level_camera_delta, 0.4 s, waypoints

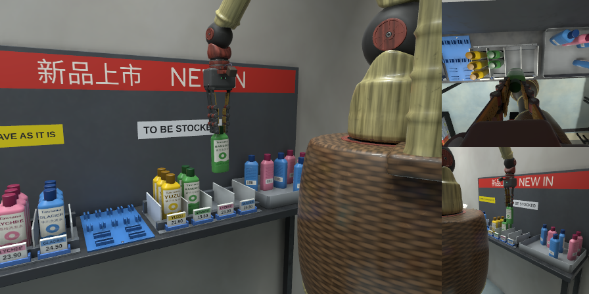R -3 84 936, 1 100 0, 87 -1 49, 25. Base. Camera 368, 0 16 99, 100 0 0

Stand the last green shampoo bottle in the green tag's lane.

R430525445500501501493 B500500500
